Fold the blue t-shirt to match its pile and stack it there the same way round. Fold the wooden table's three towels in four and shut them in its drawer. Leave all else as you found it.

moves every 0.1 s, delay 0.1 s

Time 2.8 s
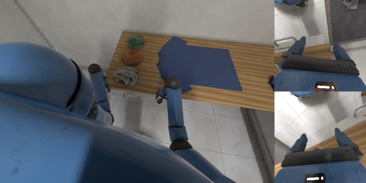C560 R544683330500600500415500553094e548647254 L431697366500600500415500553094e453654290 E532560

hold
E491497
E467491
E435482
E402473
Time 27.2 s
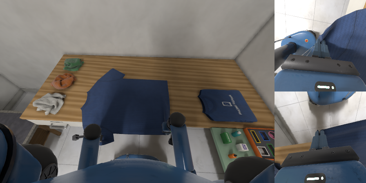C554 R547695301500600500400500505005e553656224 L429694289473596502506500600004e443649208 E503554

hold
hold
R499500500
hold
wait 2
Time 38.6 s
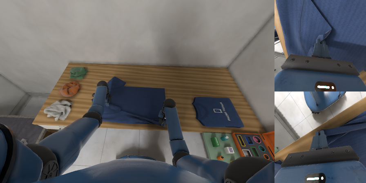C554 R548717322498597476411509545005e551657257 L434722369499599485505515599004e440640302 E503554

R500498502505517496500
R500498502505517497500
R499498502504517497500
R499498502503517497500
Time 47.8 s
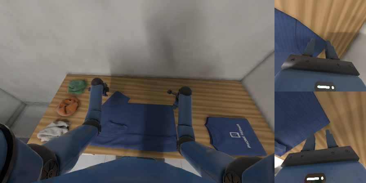C554 R574706357500600510547491588037e558652272 L430706390501595530505470595038e439646292 E503554

hold
R500500499 L500500499
R500505500e500506500 L500505500e500506500
R500514500e500514500 L500514500e500514500
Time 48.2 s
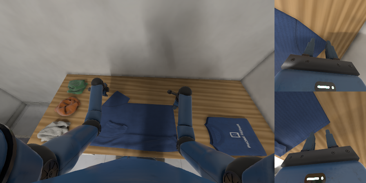C554 R574706357500599510547491588037e558652273 L430706390501595530505470595038e439646293 E503554

R500521500e500520500 L500521500e500520500
R500524500e500521500 L500524500e500521500
R500524500e500521500 L500524500e500520500
R500521500e500520500 L500520500e500520500
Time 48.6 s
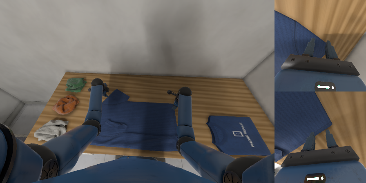C554 R574707357500600510547491588037e558651273 L430707389501595530505470595038e439645293 E503554

R500514500e500520500 L500514500e500520500
R500505500e500512500 Le500512500
hold
hold
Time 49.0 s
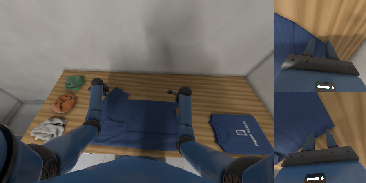C554 R574706357500599510547491588037e558652273 L430705390501595530505470595038e439646293 E503554

hold
hold
hold
L500499500
R500499499e500505500 Le500506500
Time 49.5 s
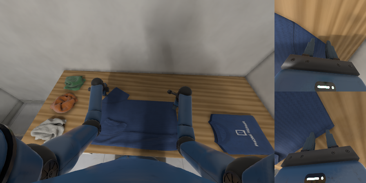C554 R574706357500599510547491588037e558652273 L430706390501595530505470595038e439646293 E503554

Re500510501 Le500510500
Re500512501 Le500513500
Re500514502 Le500514500
Re501516503 Le500517500
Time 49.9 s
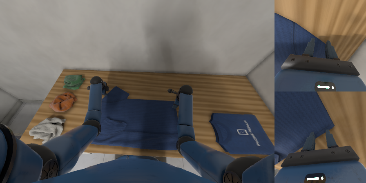C554 R574702357500599510547491588037e558651273 L430701390501595530505470595038e439645293 E503554

R500499501e501517504 Le500518501
Re501518504 Le500518502
Re501518504 Le500519502
Re501519504 Le500519503
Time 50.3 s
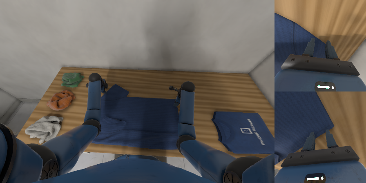C554 R574693357500599510547491588037e558650274 L430693390501595530505470595038e439645293 E503554

Re501519505 Le500519503
Re501517505 Le500517503
R500500500e501515505 Le500515503
Re501513505 Le500513503
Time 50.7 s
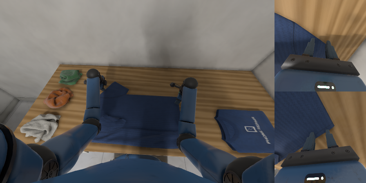C554 R574684357500599510547491588037e559650276 L430684390501595530505470595038e439644294 E503554

Re501511504 Le500511503
Re501509503 L500501500e500509502
R500501499 Le500506502
hold
